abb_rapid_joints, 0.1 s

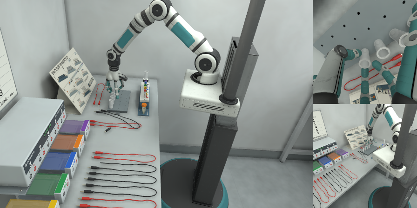R joints 11 47 96 0 37 -23, 611 -105 72, 0 0 -100, 98 20 0, 34, tips 0 -25 146, 112 -37 129, 15 20 146, -15 21 147, -112 -37 129. Torso joints 745. Base. Camera 143 1178 843, 12 -84 -53, -98 -19 9
MoveAbsJ [10.8,46.9,96.1,-0.1,36.6,-22.6], vmax, fine, tool0;
g_MoveTo 34.1;
Set_thumb [0.0,-24.7,146.4];
Set_index [112.3,-36.6,129.5];
Set_middle [14.8,20.5,146.5];
Set_ring [-14.6,20.5,146.6];
Set_little [-112.3,-36.7,129.3];
Set_torso [744.8];
Set_base [0.0,0.0,0.0];

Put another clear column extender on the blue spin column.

MoveAbsJ [10.8,47.1,96.1,-0.1,36.4,-22.6], vmax, fine, tool0;
g_MoveTo 26.9;
Set_thumb [0.0,-19.7,146.4];
Set_index [112.1,-35.9,129.5];
Set_middle [11.8,16.5,146.4];
Set_ring [-11.6,16.5,146.6];
Set_little [-112.5,-36.9,129.0];
Set_base [0.1,-0.1,0.0];
